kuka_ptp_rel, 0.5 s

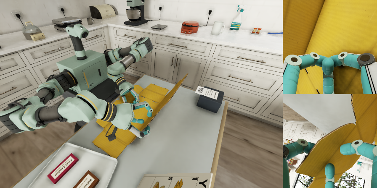R joints 113 47 -93 77 -79 63 64, 666 -210 152, 56 59 -58, -66 74 13, 40, tips 0 -28 133, 24 14 132, -24 14 133. L joints 116 10 -103 125 -157 99 -39, 502 -48 24, 79 -18 -59, -46 -80 -38, 0, tips 0 5 131, 5 -7 133, 8 1 121. Torso joints 76. Base. Camera 812 -484 555, -41 64 -64, 84 54 -1

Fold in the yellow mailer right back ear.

R: PTP_REL {A1 -2.37, A2 2.34, A3 1.78, A4 -6.02, A5 3.23, A6 6.30, A7 -21.47}
R: GRIP(39.9)
L: GRIP(0.4)
